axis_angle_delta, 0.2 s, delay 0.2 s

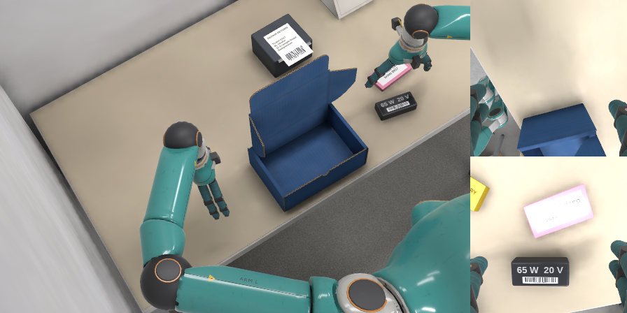R 537 -248 890, 15 0 -99, -17 -98 -3, 126, tips 0 -75 145, 12 74 146, -12 74 146. L 510 285 932, 0 -17 -99, 94 -34 5, 126, tips 0 75 145, 12 -74 146, -12 -74 147. Base. Camera -159 493 2315, 44 -18 -88, -52 -85 -9

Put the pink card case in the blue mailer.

right position: 3.9 -3.2 -1.2; rotation: -0.21 -0.04 0.98 14.6; thumb: 0.0 0.0 0.0; index: 0.0 0.0 -0.1; middle: 0.0 -0.1 0.0
left thumb: 0.0 0.1 0.0; index: 0.0 0.0 0.0; middle: 0.0 0.0 0.0
base: 0.0 0.0 0.0
